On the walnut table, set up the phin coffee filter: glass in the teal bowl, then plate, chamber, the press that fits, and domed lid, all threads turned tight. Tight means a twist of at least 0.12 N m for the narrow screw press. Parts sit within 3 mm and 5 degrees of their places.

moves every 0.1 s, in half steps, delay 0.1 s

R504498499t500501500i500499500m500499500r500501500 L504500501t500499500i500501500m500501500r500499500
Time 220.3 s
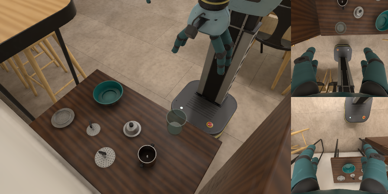C553 R489592451500600500577500436111t519434631i519566631m481566631r481434631e487561524 L531584346500600501423499564112t519566631i519434631m481434631r481566631e606542356

R506500497t500512500i500488500m500488500r500512500 L500506516508500501500t500488500i500512500m500512500r500488500
R509504491 L498518541521500503500
R515512480500496500500t500511500i500489500m500489500r500511500 L493534578541498504500t500489500i500511500m500511500r500489500
R524520468500494500500t500510499i500490499m500490499r500510499 L492546614563496505500t500497500i500505501m500505501r500495501
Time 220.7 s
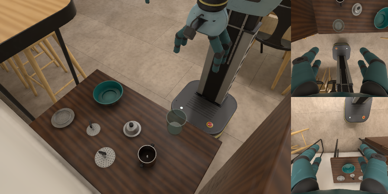C553 R489592450500600500577500436095t519445631i519556632m481556632r481444632e487560523 L531585350499600507423495564095t519555631i519444631m481444631r481556631e606543356

R530528455500492500500t500510500i500490500m500490500r500510500 L496544644583492502500t500486501i500522501m500522501r500478501
R535532447500490500500t500504501i500493501m500493501r500507501 L505534661599488498500t500495501i500508501m500508501r500492501
R538536442498488500500t500516500i500476499m500476499r500524499 L517514661610484493500t500485501i500522500m500522500r500478500
R540536440498486500500t500504500i500494500m500494500r500506500 L530492653617480485500t500505499i500492498m500492498r500508498
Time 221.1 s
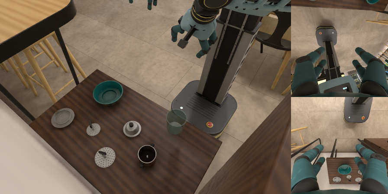C553 R493597443500600501580500440076t519454632i519546632m481546632r481454632e485555519 L530592373497587549420468552072t519546632i519457633m481457633r481543633e607552352

R542536438498484500500t500515499i500479498m500479498r500521498 L541472630622478477500e539602472
R542536438498484500500t500494499i500508499m500508499r500492499e488464429 L549456604625478468500e548604481
R542536438498484500500 L552450569624478460500e554604484
R540538438498482498500 L556448539621480453500e565604491
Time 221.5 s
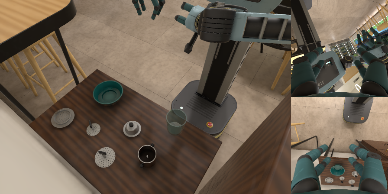C553 R499603433500600501585501447055t519462631i519534631m481534631r481466631e483547508 L536587395497539592411457515083t519550631i519451631m481451631r481549631e613568347

R540538438498482498500i500507500m500507500r500493500 L556452508620484447500e572600498
R540538438498482498500 L558462484617486441500
R540538438498482500500 L557476462614490437500
R540536438498480500500 L557494445614494435500
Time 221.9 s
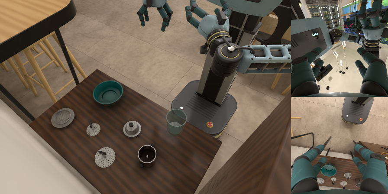C553 R505610423500600501590500456071t519456631i519544631m481544631r481456631e482542496 L544579397489478597402487486085t519551631i519449631m481449631r481551631e625583346

R540536438498480500500 L558514435612498434500
R540538440498480500500 L557532429612502432500e601552526
R540538440498482500500 L557554429609504430500
R540538438496482499500 L557572431607508428500
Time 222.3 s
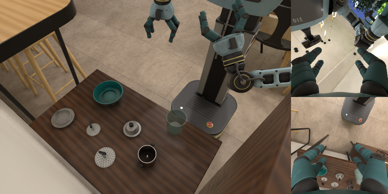C553 R511616412500600501594501466072t519456631i519544631m481544631r481456631e482541481 L553580386470434568406533491085t519551631i519449631m481449631r481551631e641595349

R538536438498484498500 L558592441607512428500
R538538438498484498500 L560606451607514430500
R538536440498484500500 L562620469607514430500
R538538440498486500500 L565630485606516433500
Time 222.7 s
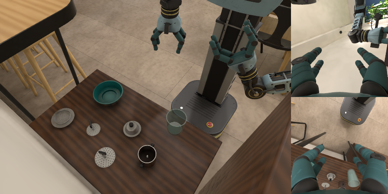C553 R517622402500600501597500474072t519456631i519544631m481544631r481456631e484542468 L561594375442423527428564526085t519551631i519449631m481449631r481551631e658599354

R535534445498488500500 L569638504606516433500e573482532
R533532447498490500500 L574642522606516435500
R528528456496492501500 L581642541606516435500
R523522462496494501500 L585638559604514437500
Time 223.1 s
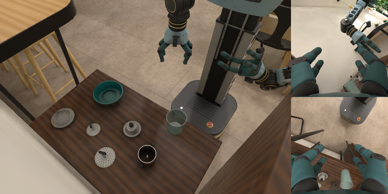C553 R523628393500600501598500481072t519456631i519544631m481544631r481456631e488545456 L572618374416446493457558569085t519551631i519449631m481449631r481551631e671597360

R516516473 L589628574600514439500
R511510480 L591618588597512442500
R507508489 L585598589584510448500
L572576581569508458500
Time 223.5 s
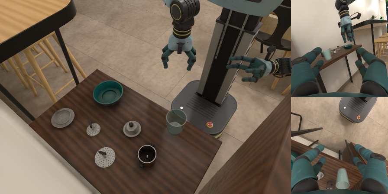C553 R525631388500600500599500483072t519456631i519544631m481544631r481456631e491547450 L586640385403487480477521595085t519551631i519449631m481449631r481551631e680592365

L551548557546506471500
L527524535526504484500
hold
hold
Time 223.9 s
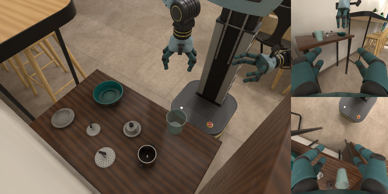C553 R526631387500600500599500483072t519456631i519544631m481544631r481456631e491548450 L595648394402508481481499598085t519551631i519449631m481449631r481551631e684588367

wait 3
R501498504
R501498506 L499498504
hold
hold
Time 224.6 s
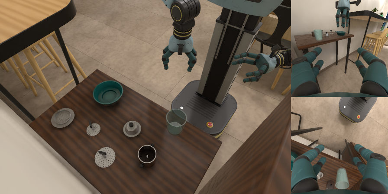C553 R526631387500600500599500483072t519456631i519544631m481544631r481456631e491548450 L595648394402508482482498598085t519551631i519449631m481449631r481551631e684587367

R499498504
hold
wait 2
B504500503
B514501511
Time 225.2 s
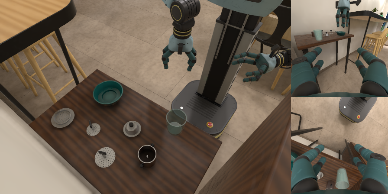C553 R526631387500600500599500483072t519456631i519544631m481544631r481456631e491548450 L595648395402508482482499598085t519551631i519449631m481449631r481551631e684588367

B527503521
B538504529
B546504535
B550505539
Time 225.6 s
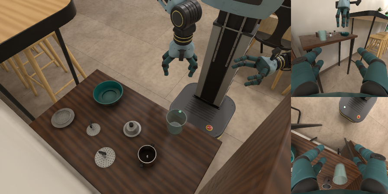C553 R525631376499600499599500489072t519456631i519544631m481544631r481456631e486548435 L593648386403508476476499597085t519551631i519449631m481449631r481551631e684588363

B549506539
B544505535
B536503528
B525502520
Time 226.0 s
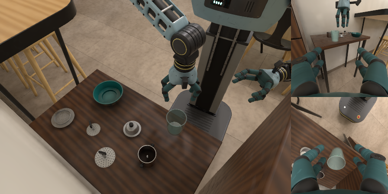C553 R523631348500600500600500500072t519456631i519544631m481544631r481456631e479548404 L590648367406509466465498594085t519551631i519449631m481449631r481551631e683588356

B512501509
hold
hold
hold
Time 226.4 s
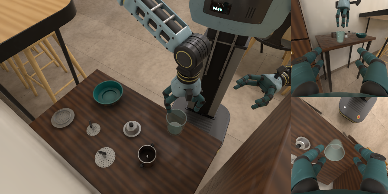C553 R524631340500600500600500504072t519456631i519544631m481544631r481456631e477547395 L590648361408508462462498593085t519551631i519449631m481449631r481551631e683588353

hold
hold
hold
hold
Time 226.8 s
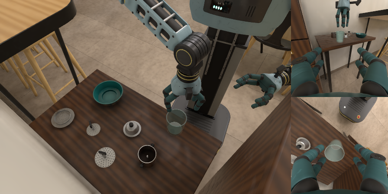C553 R524631340500600500600500503072t519456631i519544631m481544631r481456631e477548395 L590648361408508462462498593085t519551631i519449631m481449631r481551631e683588353

hold
R488504486500488500500
R477510469500476500500
R473520463500470500500
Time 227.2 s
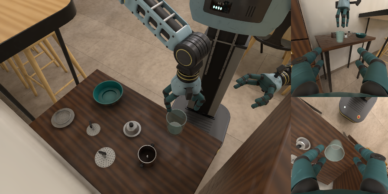C553 R524631340500600500600500505072t519456631i519544631m481544631r481456631e477548394 L590648362408508462462499593085t519551631i519449631m481449631r481551631e683588353

R477528469500474500500
R485524482500482500500
R491516493
R496508499
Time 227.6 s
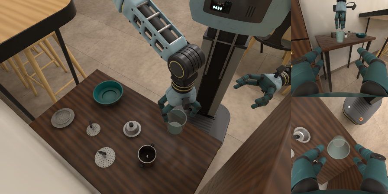C553 R520635334500600501598500519072t519456631i519544631m481544631r481456631e478552392 L590648361408508462462498593085t519551631i519449631m481449631r481551631e683588353

R498502500498500500500
hold
hold
hold
R501512504
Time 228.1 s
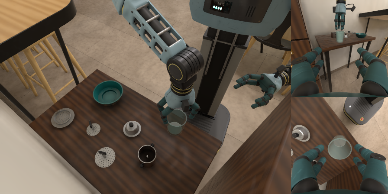C553 R519636334500600500598500521072t519456631i519544631m481544631r481456631e478553392 L590648362408508462462499593085t519551631i519449631m481449631r481551631e683588353

R501526504
R500538502
R498544502
R498538502
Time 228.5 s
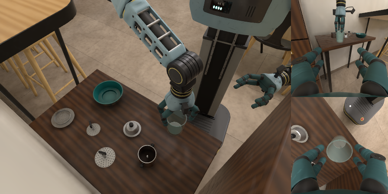C553 R520640334500600500598500521072t519456631i519544631m481544631r481456631e478554391 L590648362408508462462499593085t519551631i519449631m481449631r481551631e683588353

R499528504
R499516504
hold
R500502502
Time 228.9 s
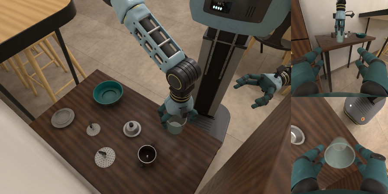C553 R519645334500600500598500521072t519456631i519544631m481544631r481456631e479557390 L590648362408508462462499593085t519551631i519449631m481449631r481551631e683588353

Rt500507500i500494500m500494500r500506500
Rt500502500i500498500m500498500r500502500
Rt500506500i500492500m500492500r500508500
Rt500505500i500495500m500495500r500505500
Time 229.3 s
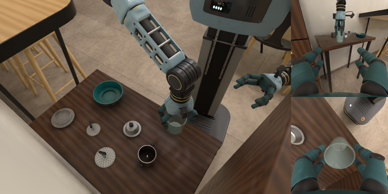C553 R520645334500600500598500521065t519459631i519541631m481541631r481459631e479557390 L590648362408508462462499593085t519551631i519449631m481449631r481551631e683588353

hold
Rt500505500i500495500m500495500r500505500
Rt500502500
Rt500506500i500490499m500491499r500510499
Rt500509499i500484498m500485498r500515498
Rt500510498i500484497r500515497
hold
Rt500509499
hold
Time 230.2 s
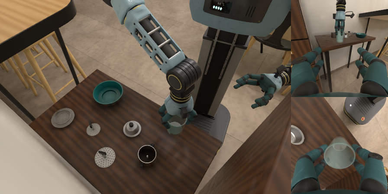C553 R520645334500600500598500521054t519465630i519536631m481535631r481466631e479557390 L590648361408508462462499593085t519551631i519449631m481449631r481551631e683588353

Rt500508499
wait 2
R493476507
R480454515
R448444534
R415446552
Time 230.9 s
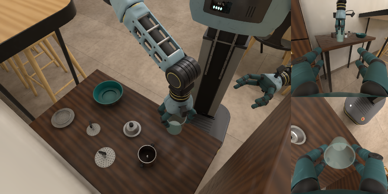C553 R519642334500600500598500521054t519465631i519536631m481535631r481465631e478556392 L590648361408508462462498593085t519551631i519449631m481449631r481551631e683588353

R386458569
R373468576
R370476581e433490612
R370478581e442496615
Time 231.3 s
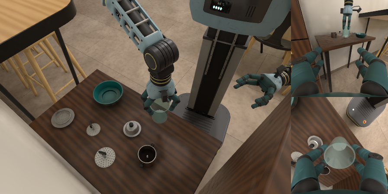C553 R503635344500600499598500521054t519465631i519536631m481535631r481465631e467552406 L590648362408508462462499593085t519551631i519449631m481449631r481551631e683588353

R370478579e448512618
R370478579e455528622
R368480581e464532620
R368480581
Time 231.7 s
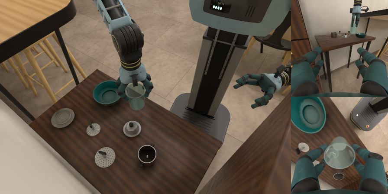C553 R482631356500600499598500521054t519465631i519536631m481535631r481465631e457553426 L590648362408508462462499593085t519551631i519449631m481449631r481551631e683588353

R374484578e483540609
R381494573
R407510560
R435526541
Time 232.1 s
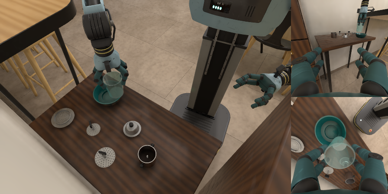C553 R462629368501600499598500521054t519465631i519536631m481535631r481465631e454559444 L590648362408508462462499593085t519551631i519449631m481449631r481551631e683587353

R465526523
R485520510
R497510505
hold
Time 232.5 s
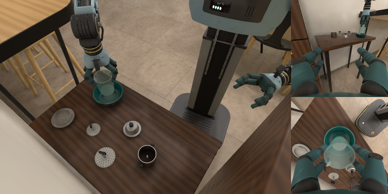C553 R453633374500600500598500521054t519465631i519536631m481535631r481465631e454562449 L590648362408508462462499593085t519551631i519449631m481449631r481551631e683588353

hold
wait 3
R502498500
R504498499
hold
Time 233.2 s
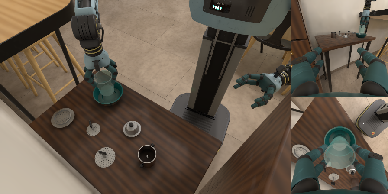C553 R453634374500600500598500521054t519465631i519536631m481535631r481465631e454562449 L590648362408508462462499593085t519551631i519449631m481449631r481551631e683588353

hold
hold
R502502502
R502510502
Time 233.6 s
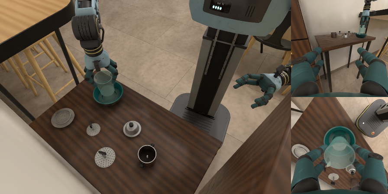C553 R453634373500600500598500521054t519465631i519536631m481535631r481465631e454562448 L590648362408508462462499593085t519551631i519449631m481449631r481551631e683588353

R502518502
R502524502
R502528502
R502530502
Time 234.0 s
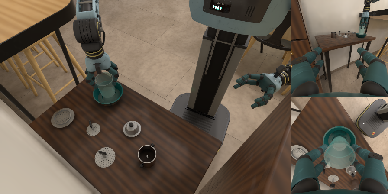C553 R454637373500600500598500521054t519465631i519536631m481535631r481465631e454563448 L590648362408508462462499593085t519551631i519449631m481449631r481551631e683588353

R502530502
R502528502
R500522502
R500516502
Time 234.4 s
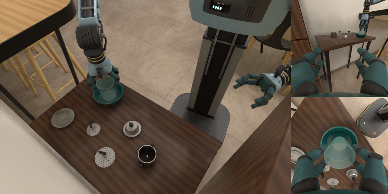C553 R454642373500600500598500521054t519465631i519536631m481535631r481465631e454564447 L590648362408508462462499593085t519551631i519449631m481449631r481551631e683588353

R500508502
hold
R502500502
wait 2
Rt500504500i500492499m500493499r500507499
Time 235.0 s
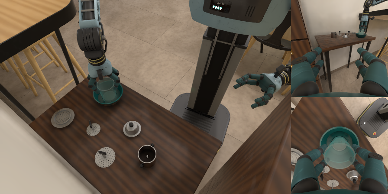C553 R454644374500600500598500521055t519465631i519536631m481535631r481465631e454564446 L590648362408508462462499593085t519551631i519449631m481449631r481551631e683588353

Rt500501500i500501500m500501500r500501500
R500498502t500498500i500502500m500502500r500498500
Rt500496500i500504500m500504500r500496500
Rt500491500i500508500m500509500r500491500
R502496502t500491500i500508500m500509500r500491500
R502482502t500495500i500505500m500506500r500494500
R502464502i500501500r500498500
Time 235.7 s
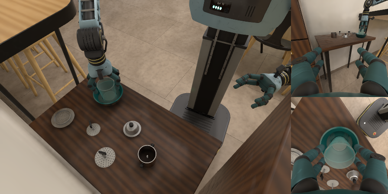C553 R454643374500600500598500521071t519456631i519544631m481543631r481457631e454564446 L590648362408508462462499593085t519551631i519449631m481449631r481551631e683588353

R500444502
R500430502
R500436502
R502450500
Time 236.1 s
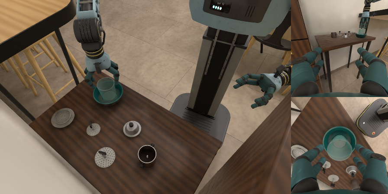C553 R454634374500600499598500521072t519456631i519544631m481544631r481456631e454563448 L590648362408508462462499593085t519551631i519449631m481449631r481551631e683588353

R502470502
hold
R500494502
hold
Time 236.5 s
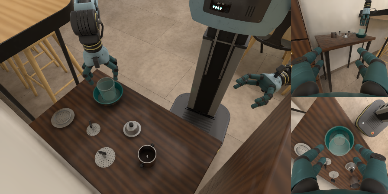C553 R454630374500600500598500521072t519456631i519544631m481544631r481456631e454562449 L590648362408508462462499593085t519551631i519449631m481449631r481551631e683588353

hold
hold
B502496502
B506485508
B512471515
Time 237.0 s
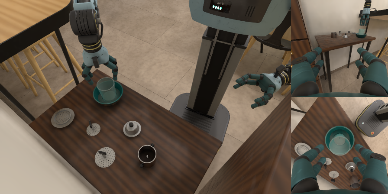C553 R453629373500600500598500521072t519456631i519544631m481544631r481456631e453562449 L589648362408508462462498592085t519551631i519449631m481449631r481551631e683588353

B517460521
B520453525
B520452525
B518458522
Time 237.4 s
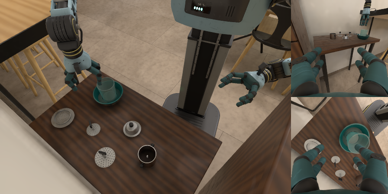C553 R437630366500600500596500527072t519456631i519544631m481544631r481456631e435562443 L573648364411508456456499590085t519551631i519449631m481449631r481551631e670588361

B513469517
B507483509
hold
R510494503
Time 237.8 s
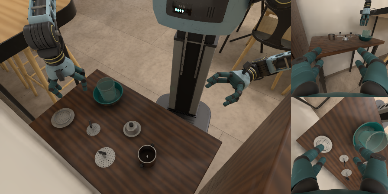C553 R427630361500600500595500531072t519456631i519544631m481544631r481456631e420562436 L563648364413509452452499588085t519551631i519449631m481449631r481551631e658587367

hold
hold
hold
hold
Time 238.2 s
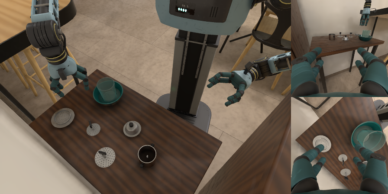C553 R428629361500600500595500531072t519456631i519544631m481544631r481456631e420562436 L565648364412508452452499588085t519551631i519449631m481449631r481551631e658588366

hold
hold
R489512491500490500500t499493500i500507500m500507500r500493500
R469530480500474500500t499489500i500511500m500511500r500489500
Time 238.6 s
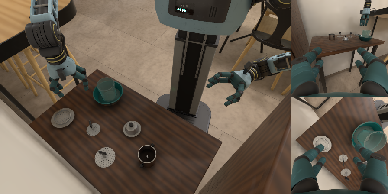C553 R428630361500600500595500532072t519456631i519544631m481544631r481456631e420562436 L565648365412508452452499588085t519551631i519449631m481449631r481551631e658588366

R442554464500446500500
R425570452500420500500t500494500i500507500
R420580449498408500500r500497500
R424580450498412502500
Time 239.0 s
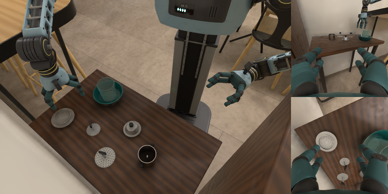C553 R419638355501600501581499559093t518445631i519555631m481554631r481446631e420563430 L565648364413508452452499588085t519551631i519449631m481449631r481551631e658588366

R442570464496434503500
R460554475496456503500
R478536489
R491520495
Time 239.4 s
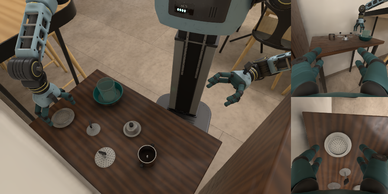C553 R409650349501600501555499584095t518444631i519556631m481555631r481445631e422567420 L565648364413508452452499588085t519551631i519449631m481449631r481551631e658588366

R498510498498496502500
hold
hold
hold
